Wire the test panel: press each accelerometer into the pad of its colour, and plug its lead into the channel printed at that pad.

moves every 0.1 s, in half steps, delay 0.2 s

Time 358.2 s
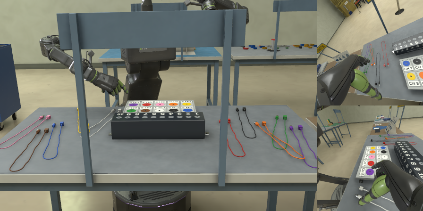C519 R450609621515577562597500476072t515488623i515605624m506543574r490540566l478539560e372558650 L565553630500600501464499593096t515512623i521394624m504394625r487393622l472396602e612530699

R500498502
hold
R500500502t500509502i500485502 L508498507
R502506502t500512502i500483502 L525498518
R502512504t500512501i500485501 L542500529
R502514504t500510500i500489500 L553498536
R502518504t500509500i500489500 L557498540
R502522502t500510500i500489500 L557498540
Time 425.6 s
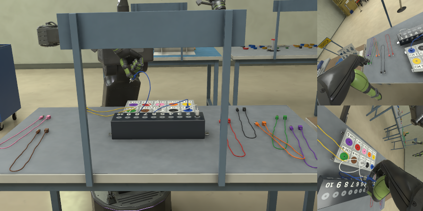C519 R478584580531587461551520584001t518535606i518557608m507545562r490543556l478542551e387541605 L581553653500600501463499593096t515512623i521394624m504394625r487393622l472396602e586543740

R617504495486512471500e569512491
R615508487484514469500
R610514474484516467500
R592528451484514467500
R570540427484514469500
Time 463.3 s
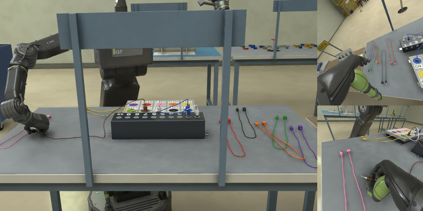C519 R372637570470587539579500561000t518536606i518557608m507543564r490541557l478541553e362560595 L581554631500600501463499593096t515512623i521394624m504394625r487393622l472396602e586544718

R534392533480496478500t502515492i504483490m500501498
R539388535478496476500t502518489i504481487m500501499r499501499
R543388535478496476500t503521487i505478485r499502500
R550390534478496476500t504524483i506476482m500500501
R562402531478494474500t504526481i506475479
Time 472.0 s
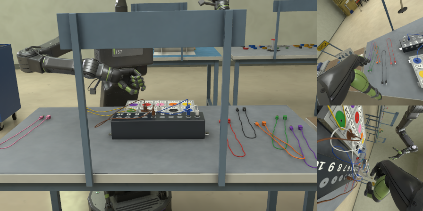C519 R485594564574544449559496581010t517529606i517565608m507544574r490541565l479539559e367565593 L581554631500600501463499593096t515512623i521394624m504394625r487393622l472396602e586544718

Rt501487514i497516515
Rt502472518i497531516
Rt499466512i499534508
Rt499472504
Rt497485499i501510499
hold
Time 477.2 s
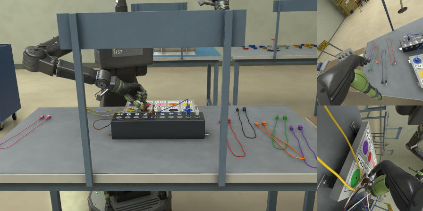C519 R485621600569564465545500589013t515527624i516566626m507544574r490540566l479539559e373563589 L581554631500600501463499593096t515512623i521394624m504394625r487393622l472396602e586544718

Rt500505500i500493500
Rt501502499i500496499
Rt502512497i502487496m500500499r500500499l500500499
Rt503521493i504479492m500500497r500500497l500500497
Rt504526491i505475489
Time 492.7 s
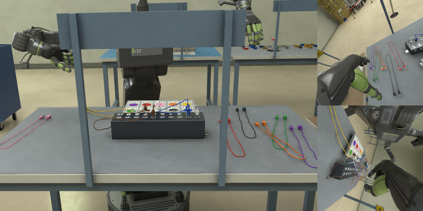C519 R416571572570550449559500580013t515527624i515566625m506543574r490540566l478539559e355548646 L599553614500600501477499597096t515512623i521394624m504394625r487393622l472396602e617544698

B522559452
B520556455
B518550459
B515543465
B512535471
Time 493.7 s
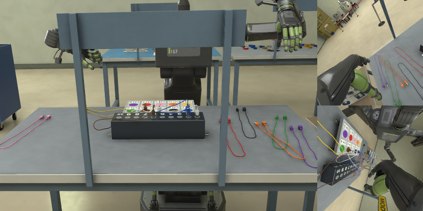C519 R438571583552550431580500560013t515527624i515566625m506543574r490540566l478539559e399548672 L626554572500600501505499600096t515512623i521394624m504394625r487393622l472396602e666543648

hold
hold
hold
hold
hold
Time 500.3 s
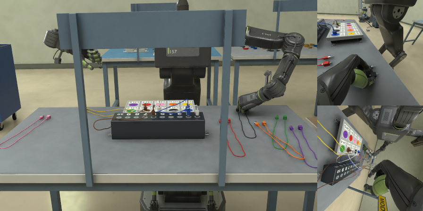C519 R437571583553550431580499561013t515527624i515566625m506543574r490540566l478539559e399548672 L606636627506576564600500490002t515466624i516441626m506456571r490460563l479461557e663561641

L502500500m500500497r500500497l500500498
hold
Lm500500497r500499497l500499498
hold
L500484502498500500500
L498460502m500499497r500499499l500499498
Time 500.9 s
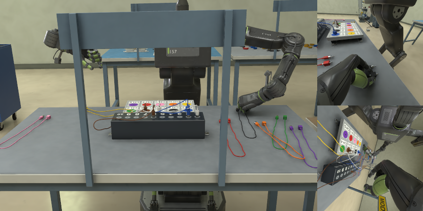C519 R437571583553550431580499561013t515527624i515566625m506543574r490540566l478539559e399548672 L606636627506576564600500490002t515466624i516441625m506456566r490460559l479460553e663561641

L488434499489506507500
L470410496477516518500
L456394493468522524500t502489497r499499499
L451388490464522527500t502488496i502512495
L443392488462524529500t502486495i502514494r499498499
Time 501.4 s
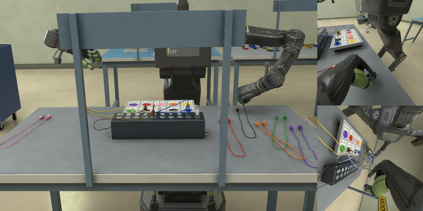C519 R437571583553550431580500561013t515527624i515566625m506543574r490540566l478539559e400548672 L603623626504582556599505485003t515466624i516441625m506455563r490459557l478459551e665556646

L433404487460526529500t502483494i503516494
L421422482460526531500t502481493i503518493e493490465
L409442477460526531500t502478492i504520492
L400462472462526531500t502477491i503523490
L390480470462526531500
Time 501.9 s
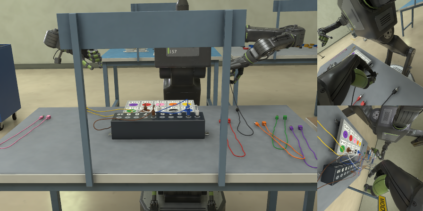C519 R437571583553550431580500561013t515527624i515566625m506543574r490540566l478539559e400548672 L587599621492596527590518461002t516466624i516441625m506455562r489457556l478459551e665552645

L386492467462524531500t504477491i499523489
L386500467462524531500t507477491i498523489e449518412
L386502467462524529500
L386502467460522529500t508476491i503522491
L386504467460522531500
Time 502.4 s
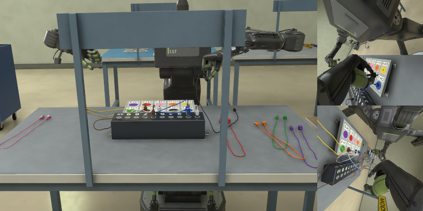C519 R437571583553550431580499561013t515527624i515566625m506543574r490540566l478539559e400548672 L555592611465593494569521431002t513465624i517442625m506455562r489457556l478459551e655555622

L390506466460524531500
L408526471462524529500t500477491i504523490e435542455
L439560481464522527500e459554485
L471574490472516520500
L492564497485508511500t499478491i501525488
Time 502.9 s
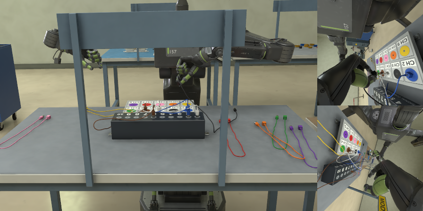C519 R437571583553550431580499561013t515527624i515566625m506543574r490540566l478539559e400548672 L526593602441577475549510413001t521464624i516441625m506455562r489457556l478459551e636564604

L500540500494502506500
Lt503485495i499518492
Lt504491497i501510496
Lt503490497
hold
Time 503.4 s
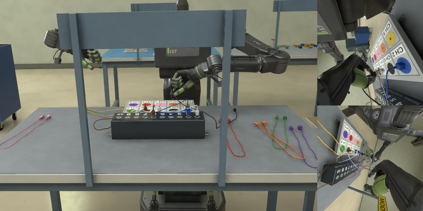C519 R437571583553550431580500561013t515527624i515566625m506543574r490540566l478539559e399548672 L519607599429563470539500408002t516465624i516441625m506455562r489457556l478459551e634574606

L504506504498500500500t500489497
L503520508496500498500
L503532510494500498500
L503540508494500498500
L504542506
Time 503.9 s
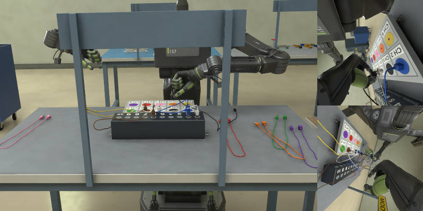C519 R437571583553550431580499561013t515527624i515566625m506543574r490540566l478539559e399548672 L519609600430564469539499408003t518466625i516441625m506455562r489457556l478459551e634575606

L504532504
L502522502
L502514500
L502510502t498488496i501510497
L502510502e498498498
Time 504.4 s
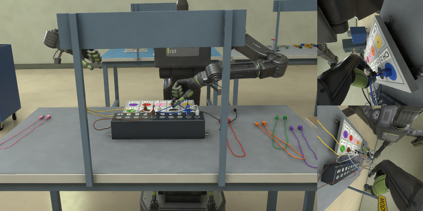C519 R437571583553550431580499561013t515527624i515566625m506543574r490540566l478539559e399548672 L520619601430564467539496408003t518466625i516441625m506455562r489457556l478459551e634579608

L502508502
hold
hold
hold
L502500502
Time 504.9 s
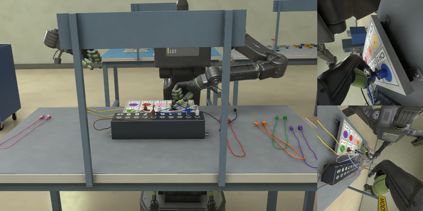C519 R437571583553550431580499561013t515527624i515566625m506543574r490540566l478539559e400548672 L520621601430564467539496408002t515465624i516440625m506455562r489457556l478459551e633579608

L502502502
L502506500
L502506500
L502504502t501488496i502512496
L502504502t501485495i502515495
Lt501483494i503517494
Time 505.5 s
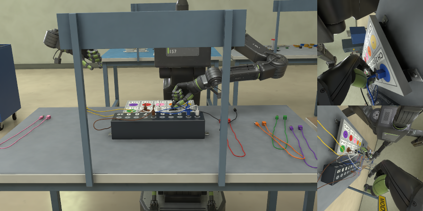C519 R437571583553550431580499561013t515527624i515566625m506543574r490540566l478539559e400548672 L520622601430564467539496408002t515465624i516440625m506455562r489457556l478459551e633580608

Lt502480493i504519493
Lt502478491i504521491
Lt502479492i503519492m500500501l500500501
L502500502t501489496i500511496m500501504r500501502l501501502
L502496502t500501499i499499499m500501506r501502506l501502505
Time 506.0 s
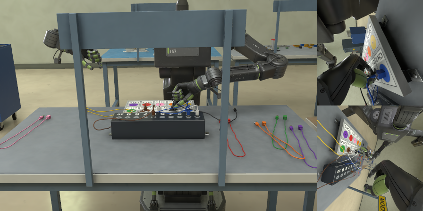C519 R437571583553550431580499561013t515527624i515566625m506543574r490540566l478539559e400548672 L520622601430564467539496408002t516465624i518441625m506455562r489457556l478459551e633580608

Lt499507500i498493500m500503508l501502507
L500494502t499507500i498492500m500500508r500501504l500501506
L502488502502500502500t499507501m500500505r500500502
L502482500504500502500t499505500i499498500m500500502r500500502l500500502
L502482500506500502500t500502500m500500501r500500502
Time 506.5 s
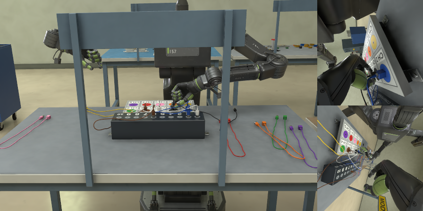C519 R437571583553550431580499561013t515527624i515566625m506543574r490540566l478539559e399548672 L520622601430564467539496408007t515469624i516437625m506457570r490459561l479461557e633580608

L502484500t500499500r500500502
L502490502502500502500r500500502
hold
Lr500501501
hold
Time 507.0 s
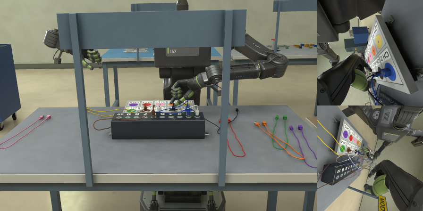C519 R437571583553550431580499561013t515527624i515566625m506543574r490540566l478539559e399548672 L519618601429564469539499408014t515474624i515433625m507457574r490459564l478461559e634579608

Lt500495500i500504500
L504500500
L504502502t500495500i500504500
L502502502t500495500i500504500
Lt500495500i500504500
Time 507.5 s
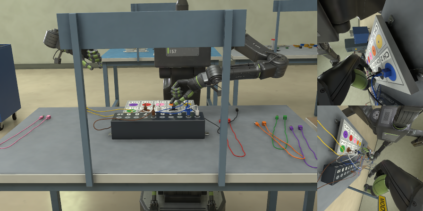C519 R437571583553550431580499561013t515527624i515566625m506543574r490540566l478539559e399548672 L519618601429563470539500408010t515471625i515435625m507457574r490460566l478461559e634579608

L502500502t500495500i500504500
L502502502t500495500i500505500
L502502500t500495500i500505500
L502504500t501500500i500505500
L502506502t501497499i501503499
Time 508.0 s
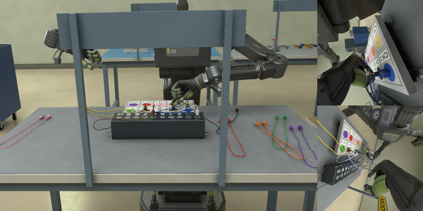C519 R437571583553550431580499561013t515527624i515566625m506543574r490540566l478539559e400548672 L520619601429563469539500408000t515463625i516442625m507457574r490460566l478461559e634580609

L502510500t502488496i502510496m500500499r500500499l501500499
L504514498t503479492i503517493m500500497r500500497l501500497
L504516498t504475490i504522490
L504518498t505477490m500500497r500500497
L504522498t505478491m500500497r500500497l501500498
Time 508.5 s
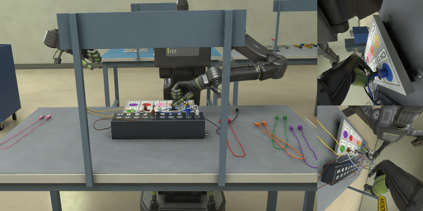C519 R437571583553550431580499561013t515527624i515566625m506543574r490540566l478539559e400548672 L520620601429563469539500408000t513461624i516444625m507457573r490460565l479461558e634581609

Lm500500497l501499498
Lm500500497r500500497l500500498
Lm500500497r500500497l500500498
hold
L504516498t505480492i504520491m500500498l500500499
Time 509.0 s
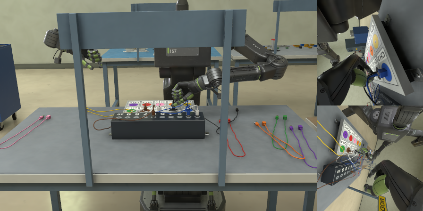C519 R437571584553550431580500561013t515527624i515566625m506543574r490540566l478539559e400548672 L520620601428562469539500408000t512460624i516444625m507456569r490460561l479460555e634581609

L504506498t504490496i502511495m500500502r500500502l500500501
L504500500t503504499i500498499m500499504r499499505l500500504
L504500500t503511500i499492500m500500504r500500505l500501503
L508496503t502511501i499491501l500500502
L521484510t501509501i499491501m500500502r500500502l500500502
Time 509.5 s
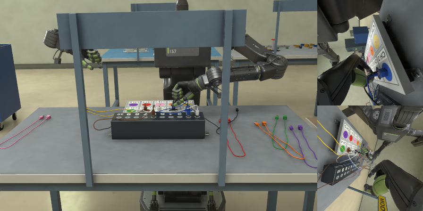C519 R437571583553550431580499561013t515527624i515566625m506543574r490540566l478539559e399548672 L520620600429563470539500408000t513461624i516443625m507456568r490460561l479461555e634581609

L533468517t500503501m499500502r500500502
L547452522i500499500e541462517
L550442524i500501500m500500502r500500502l501500502
L545438521i500502500m500500502
L535444515
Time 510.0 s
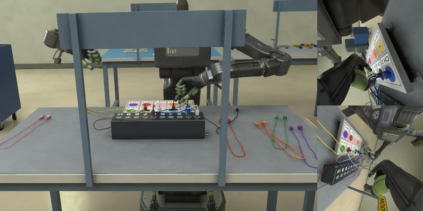C519 R437571583553550431580499561013t515527624i515566625m506543574r490540566l478539559e399548672 L526614603429563469540500408012t515472625i515433626m506456572r490460565l478461558e640576612

L523456510
L512472507
hold
L502496502
hold
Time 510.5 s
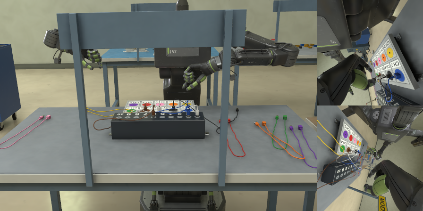C519 R437571583553550431580499561013t515527624i515566625m506543574r490540566l478539559e400548672 L534601606429563469539500408011t515472625i515435626m506456574r490460566l479461560e648569617

hold
hold
hold
L504498502
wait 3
Lt500502500i500496501
Lt500513502i499484502
Lt499528501i499470500
Lt500535498i500466497
Lt500528496i500475496
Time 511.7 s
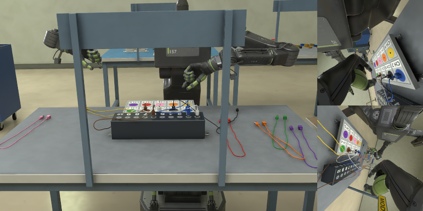C519 R437571583553550431580499561013t515527624i515566625m506543574r490540566l478539559e400548672 L534601606429563470539500408017t515475625i515430627m506456574r490460566l479461560e648569617

Li501487497
hold
hold
L506498502502500498500t500499501i500502501
L520498505508496495500t501485501i500517500
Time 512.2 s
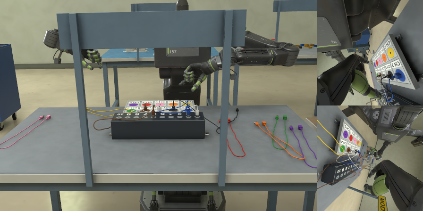C519 R437571583553550431580499561013t515527624i515566625m506543574r490540566l478539559e400548672 L534601606429563470539500408071t515511623i515394624m506456574r490460566l479461560e648569617

L537498509515488489500t501483498i500518499
L555498514523482482500t500486497i500514496
L569498517530478476500t500491492i501513483
L579498516534474474500t501489485i501511485
L583498516538472473500t501489486i501509488e536460551
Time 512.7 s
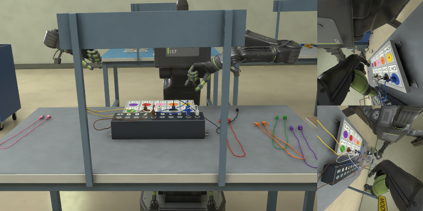C519 R437571583553550431580499561013t515527624i515566625m506543574r490540566l478539559e399548672 L542601608437573472547507412046t516495622i515412623m506456574r490460566l479461560e652566621

L581500516538472471500t501489490i501509497
L581500514538472471500t500490497i500505500
L581502514538472473500t500495499i500505500
L581504514536474473500i500504500
L577512514536474471500
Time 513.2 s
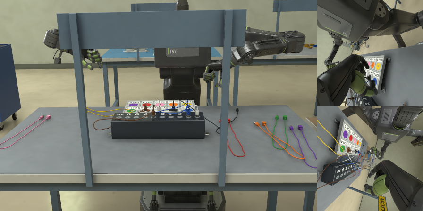C519 R437571583553550431580499561013t515527624i515566625m506543574r490540566l478539559e400548672 L564602612464593488570518432022t517479607i517429608m506456574r490460566l479461560e661557635

L569522511538472471500t500499500i500502500
L560536509538472471500t500498500
L552548506536474471500i500503499r500500499l500500499
L544562503536474471500t501498500i500500499l499500500
L538572503536474473500t501496499i501504499m500500499l500500499
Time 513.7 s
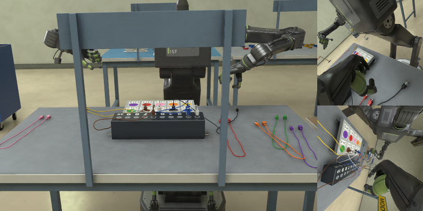C519 R437571583553550431580499561013t515527624i515566625m506543574r490540566l478539559e399548672 L583606616487598513588518456017t517477606i517432608m506456574r490460566l479461560e665554644

L532572502534474474500t501499500i500499500m500500501l500500501
L528564502528478478500i500499501
L518552503517488485500t500501501m500500501r500500501e491514481
L508538503506494494500e493506485
L502520500500498498500
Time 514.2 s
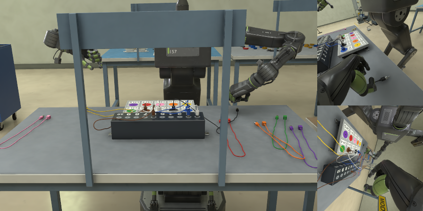C519 R437571583553550431580499561013t515527624i515566625m506543574r490540566l478539559e399548672 L594624618504589545599504483013t518473606i518434607m506456574r490460566l479461560e663559641

hold
Ll500500499
hold
hold
hold
hold
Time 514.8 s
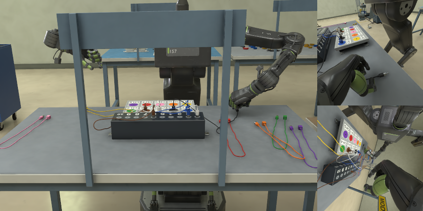C519 R437571583553550431580499561013t515527624i515566625m506543574r490540566l478539559e400548672 L596631619507586550599500488014t518474607i517433608m506456574r490460566l478461560e662560639

L500498500
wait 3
L502510522500506500500
L505522542500512500500
L507532547500512500500
L505536540500510500500
L504532526
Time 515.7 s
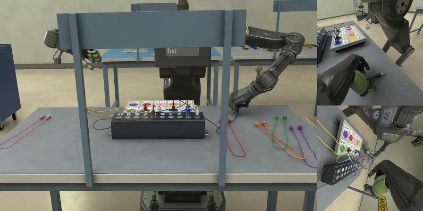C519 R437571583553550431580499561013t515527624i515566625m506543574r490540566l478539559e400548672 L596633623509587549599500483014t518474607i517433608m506456574r490460566l478461559e662560639

L503522512
L502512502
hold
hold
Lt499495500i500505500
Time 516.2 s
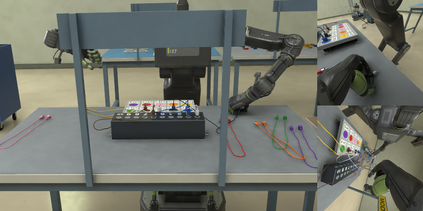C519 R437571583553550431580499561013t515527624i515566625m506543574r490540566l478539559e400548672 L597640628511586549598500479014t518474607i518433608m506456574r490460566l478461559e662562640

hold
Li500505500
Lt500497500i501505500
Li501505500
Lt500497500i501505500
Lt499497500i500505500
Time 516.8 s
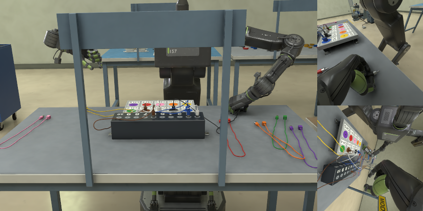C519 R437571583553550431580499561013t515527624i515566625m506543574r490540566l478539559e400548672 L597640628511587549598500479008t518470607i518438608m506456574r490460566l478461559e662562640

Lt499496500i500505500
Lt499500499i500501499
Lt501489494i502510493m500500498r500500498l501500499
Lt503478486i505519485m500500497r500500497l501500497
Lt503476485i505521484m500500497
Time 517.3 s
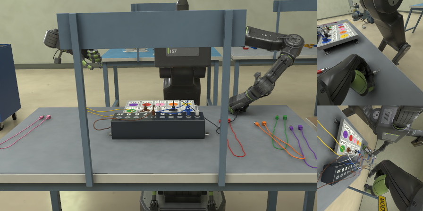C519 R437571583553550431580499561013t515527624i515566625m506543574r490540566l478539559e400548672 L597640628511587549598500479003t518468607i518443609m506456574r490460566l478461559e662562640

Lt502481489i504518488m500500497r500500497l501500497
Lt501486493i503515492m500500497r500500497l501499497
Lt501488494i503513493m500500497
Lt501488493m500500497r500500497l500500498
Lt501487493m500500497r500500497l500500498
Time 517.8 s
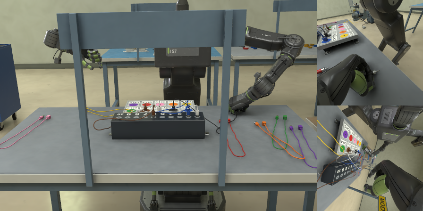C519 R437571583553550431580499561013t515527624i515566625m506543574r490540566l478539559e399548672 L597640628511586549598500479000t518465606i519443607m506456570r491460562l479461555e662562640

L500496502
L500474500498500502500m500500497r499499498l500499498
L496446498496502502500
L484418495488502505500
L475398490477502508500m500499498r500499499l500499499
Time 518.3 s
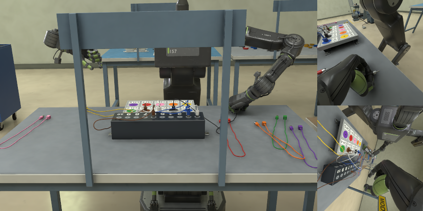C519 R437571583553550431580499561013t515527624i515566625m506543574r490540566l478539559e399548672 L597638628510587549598500479001t518466606i519444608m506456566r491460558l479460552e663562641

L469386486473504510500t501486492i503515491
L465382483471504510500t502483490i504517489r500499499
L457382481469504512500t503480487i505519486r500499499
L450388478469504512500t503477485i505522484
L436402473467504514500t504475482i506524481r500499499
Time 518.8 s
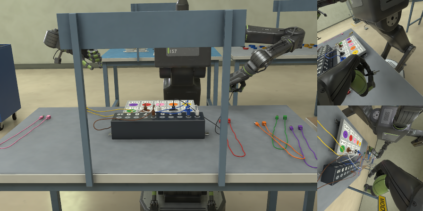C519 R437571583553550431580500561013t515527624i515566625m506543574r490540566l478539559e399548672 L590611624505595530597502476001t518466606i519444608m506455563r490459557l479459551e666553647

L420416468465504513500t504473480i507526479r499499499e483490439
L405436463465506513500e472490414
L395458460467506514500e460492399
L391478460469504514500i507526478r500499500
L387490457469504514500
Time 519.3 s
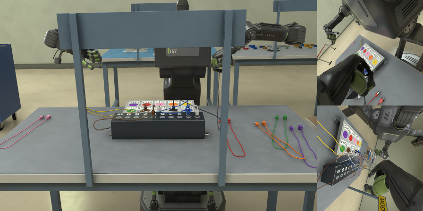C519 R437571583553550431580500561013t515527624i515566625m506543574r490540566l478539559e400548672 L570587614495600498595504470001t519465606i518443608m506455563r490458556l478458551e662549635

L385496457469504514500
L385500459469502514500
L387500459469502514500
L387500457467504514500
L387502459469504512500e403508434
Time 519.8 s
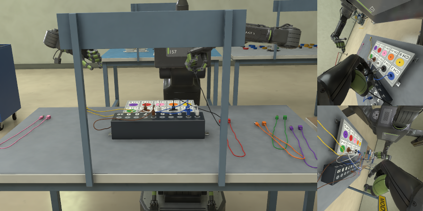C519 R437571583553550431580499561013t515527624i515566625m506543574r490540566l478539559e400548672 L539584602484594471594505465000t519464606i518443608m506455563r490457556l478458551e643549608

Re500498500 L387502459469504512500
L385502457469504514500
L387502453467504514500
L394512448467502512500
L400516438467502514500
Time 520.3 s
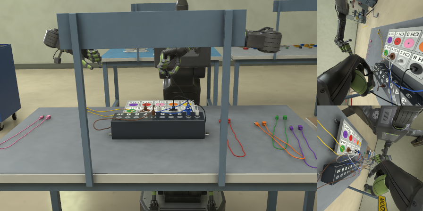C519 R437571583553550431580500561013t515527624i515566625m506543574r490540566l478539559e399548672 L507584589473580446592504460000t519464606i518443608m506455563r490457556l478458551e616551591

L418528422467504514500
L439538407467504512500
L457542402467504512500
L473544410471504510500
L487546439481502507500t502475481i507526477
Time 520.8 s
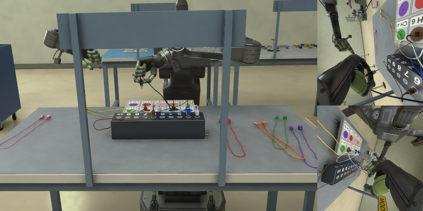C519 R437571583553550431580499561013t515527624i515566625m506543574r490540566l478539559e399548672 L483588573464560429590502457000t519464605i518443608m506455563r490457556l478458551e596561587

L496540472492500503500
L501524490t502476483i506525478
L502508498498500500500t501480487i505523483m500499499r500499499l500499499
Lt500484490i504519486m500499498r500499498
Lt500488493i504516489
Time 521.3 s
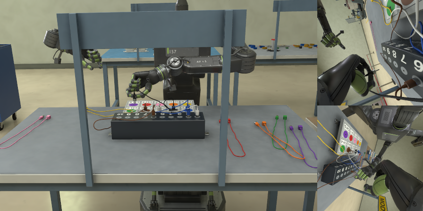C519 R437571583553550431580499561013t515527624i515566625m506543574r490540566l478539559e399548672 L477598556460545420589500455000t519464605i518443608m506455563r490457556l478458551e593570589

Lt500489494i503514490
Lm500500501
Lr500500501
L504498502
hold
